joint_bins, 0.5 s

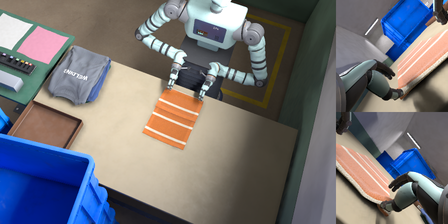R joints 16 42 -78 127 -20 -101 122, 318 -123 847, 55 0 -84, 84 0 55, 37, tips 12 14 105, 18 64 106, 3 64 105. L joints 20 34 -82 123 -16 -108 123, 317 79 848, 55 -1 -84, -84 0 -55, 37, tips 12 -14 104, 17 -64 105, 4 -64 105. Torso joints 302. Base. Camera 1431 209 2671, -45 -14 -88, -37 93 5

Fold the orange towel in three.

131 128 160 166 199 105 94 118 128 128 128 128 128 128 128 128 128 124 122 165 164 189 107 89 118 128 128 128 128 128 128 128 128 128 128 128 128 128
